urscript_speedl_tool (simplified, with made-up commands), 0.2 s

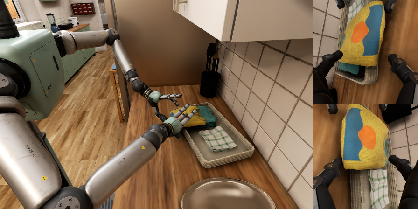R 92 539 638, 46 45 76, 56 -81 14, 86, tips 0 -53 145, 23 99 132, 0 50 147, -23 103 129. L 53 543 752, 76 47 -46, -58 80 -14, 84, tips 0 51 145, 23 -102 129, 0 -50 147, -23 -102 129. Base. Camera 1524, -2 55 84, 100 4 0

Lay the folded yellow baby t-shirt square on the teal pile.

right: speedl(in_tool([-0.003, -0.010, 0.013, 0.02, -0.06, 0.01]), a=5)
right: rq_move(83)
right: set_thumb([0.000, 0.000, 0.000])
right: set_index([0.000, 0.000, 0.000])
right: set_middle([0.000, 0.000, 0.000])
right: set_ring([0.000, 0.000, 0.000])
left: speedl(in_tool([-0.005, -0.010, 0.011, 0.00, -0.06, 0.01]), a=5)
left: rq_move(89)
left: set_thumb([0.000, 0.000, 0.000])
left: set_index([0.000, 0.000, 0.000])
left: set_middle([0.000, 0.000, 0.000])
left: set_ring([0.000, 0.000, 0.000])
set_base([0.000, 0.000, 0.00])
